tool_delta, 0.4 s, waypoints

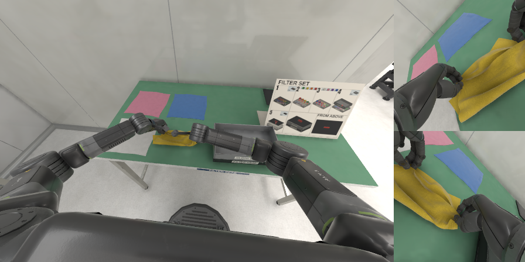R -6 612 414, 0 100 -1, 0 1 100, 0, tips 21 49 120, 22 64 123, 5 39 121, -10 43 56, -22 42 51. L -200 612 452, -1 100 -3, -21 -3 -98, 0, tips 20 -56 119, 23 -74 125, 7 -60 125, -10 -41 57, -22 -41 52. Base. Head 6 52. Camera 630, 0 79 61, 100 0 0

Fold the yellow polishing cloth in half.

R500500474t497513493i500494499m499495497r499499500l500500500 L500502474t499486493i499508498m499513494r500498499l500499500 B500500500 E501500
